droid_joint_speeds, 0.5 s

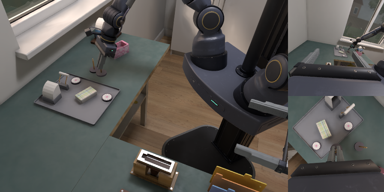R joints 29 31 13 107 131 -22 18, 506 -333 107, 37 1 -93, 4 -100 0, 5. L joints 65 11 14 109 63 91 54, 386 329 359, 57 -82 -7, -81 -57 15, 110. Torso joints 529. Camera 721 499 724, -34 -64 -69, -89 45 3

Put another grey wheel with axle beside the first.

[0.89, 0.06, 0.38, -0.07, 0.21, 0.05, -0.83, 1.00, 0.00, 0.00, 0.00, 0.00, 0.00, 0.00, 0.00, 0.00, 0.000]
